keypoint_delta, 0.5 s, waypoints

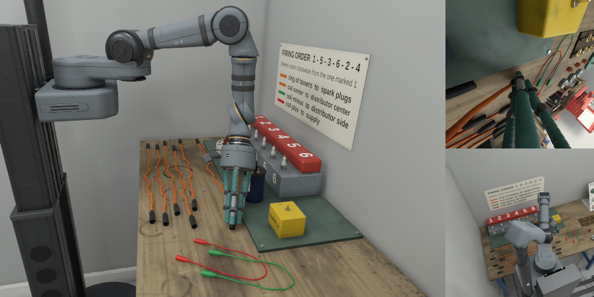R 42 486 706, -7 87 -49, 80 -25 -55, 20. Base. Camera 515, 1 37 93, 100 -3 0

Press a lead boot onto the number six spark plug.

R501478501508497494492502505 B500500500
